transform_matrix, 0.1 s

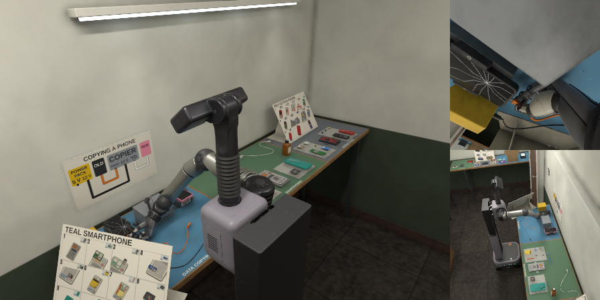R 550 103 43, 22 97 -6, -14 -3 -99, 2, tips 11 32 105, 20 44 106, 5 48 105, -8 36 47. Base. Camera -450 508 917, 63 -64 -44, -72 -69 -5
matrix: 0.966 -0.140 0.216 0.550 -0.221 -0.028 0.975 0.103 -0.131 -0.990 -0.058 0.043; gripper: 0.002; thumb: 0.011 0.032 0.105; index: 0.020 0.044 0.106; middle: 0.005 0.048 0.105; ring: -0.008 0.036 0.047
base: 0.000 0.000 0.000

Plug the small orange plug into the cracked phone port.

matrix: 0.973 -0.172 0.157 0.552 -0.165 -0.037 0.986 0.101 -0.164 -0.984 -0.064 0.044; gripper: 0.000; thumb: 0.016 0.055 0.095; index: 0.016 0.031 0.100; middle: 0.004 0.039 0.100
